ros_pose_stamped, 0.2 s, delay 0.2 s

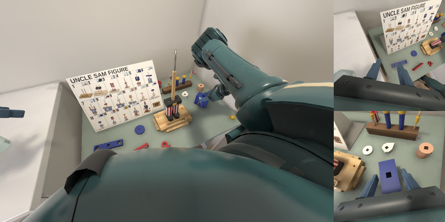R 431 -488 72, 59 27 -77, 42 -91 1, 63. L 466 253 332, 43 -37 -82, -65 -76 0, 45. Base. Head -29 52. Camera 96 -36 572, 54 -30 -78, -48 -88 0
right_pose: {position: {x: 0.4309, y: -0.4879, z: 0.0717}, orientation: {x: -0.917, y: -0.203, z: -0.335, w: 0.070}}
right_gripper: {position: 0.0634}
left_pose: {position: {x: 0.4658, y: 0.2534, z: 0.3322}, orientation: {x: 0.897, y: -0.329, z: 0.279, w: 0.102}}
left_gripper: {position: 0.0446}
base: {forward: 0.0000, left: 0.0000, turn_left: 0.000}
head: {pan: -0.500, tilt: 0.901}

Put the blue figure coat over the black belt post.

right_pose: {position: {x: 0.4323, y: -0.4865, z: 0.0641}, orientation: {x: -0.917, y: -0.203, z: -0.336, w: 0.070}}
left_pose: {position: {x: 0.4658, y: 0.2533, z: 0.3325}, orientation: {x: 0.897, y: -0.329, z: 0.279, w: 0.102}}
base: {forward: 0.0000, left: -0.0001, turn_left: 0.000}
